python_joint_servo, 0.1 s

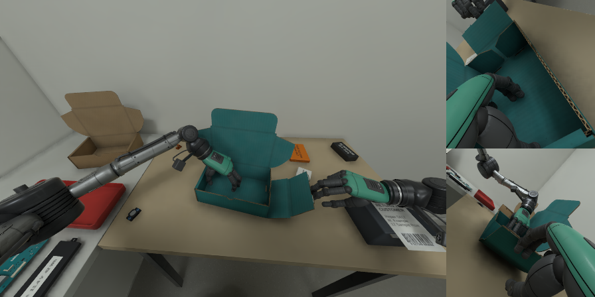R joints 41 80 -50 99 162 -60 -107, 441 -232 66, 15 63 -76, 7 76 64, 40, tips 15 19 124, 24 74 125, 6 74 125, -10 40 66, -22 39 59. L joints 68 38 -63 91 95 -73 -56, 499 63 17, 2 -1 -100, 14 99 -1, 72, tips 16 -3 124, 23 -89 125, 6 -93 125, -10 -40 66, -22 -39 60. Torso joints 196. Base. Head 7 29. Camera 169 10 454, 77 11 -63, 12 -99 -2
right.servo_j([0.710, 1.388, -0.875, 1.731, 2.831, -1.052, -1.863])
right.gripper.move(0.040)
right.move_thumb(0.015, 0.019, 0.124)
right.move_index(0.024, 0.074, 0.125)
right.move_middle(0.006, 0.074, 0.125)
right.move_ring(-0.010, 0.040, 0.066)
right.move_little(-0.022, 0.039, 0.059)
left.servo_j([1.191, 0.667, -1.092, 1.584, 1.661, -1.269, -0.986])
left.gripper.move(0.072)
left.move_thumb(0.016, -0.003, 0.124)
left.move_index(0.023, -0.089, 0.125)
left.move_middle(0.006, -0.093, 0.125)
left.move_ring(-0.010, -0.040, 0.066)
left.move_little(-0.022, -0.039, 0.060)
torso.move(0.196)
base.move(0.000, 0.000, 0.000)
head.move(0.122, 0.497)

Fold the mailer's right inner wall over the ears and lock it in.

right.servo_j([0.714, 1.372, -0.875, 1.730, 2.827, -1.044, -1.856])
right.move_index(0.024, 0.075, 0.125)
right.move_ring(-0.010, 0.041, 0.065)
left.servo_j([1.184, 0.663, -1.108, 1.565, 1.645, -1.274, -0.991])
left.gripper.move(0.070)
left.move_thumb(0.017, -0.003, 0.124)
left.move_middle(0.006, -0.086, 0.127)
left.move_ring(-0.010, -0.041, 0.066)
left.move_little(-0.021, -0.039, 0.060)
